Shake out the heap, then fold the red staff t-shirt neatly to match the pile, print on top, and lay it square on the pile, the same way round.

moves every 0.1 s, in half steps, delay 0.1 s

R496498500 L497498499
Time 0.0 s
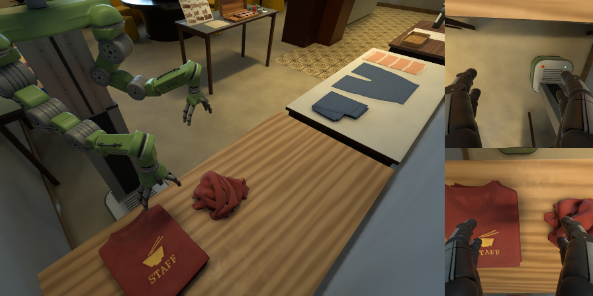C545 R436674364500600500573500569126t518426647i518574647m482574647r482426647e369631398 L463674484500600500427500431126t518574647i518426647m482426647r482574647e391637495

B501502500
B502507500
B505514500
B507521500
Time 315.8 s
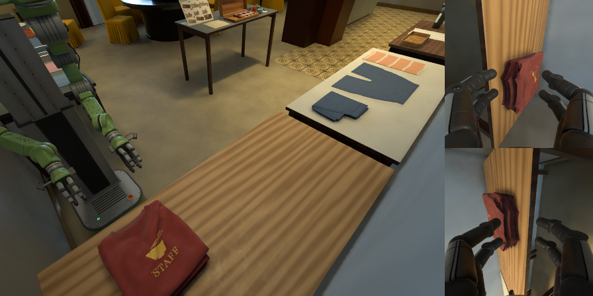C545 R343696371562550440464587535055t519465647i518535646m482535647r482464647e233648434 L398683407562549439535413466070t519543646i518457647m482457647r482543646e311644505

done
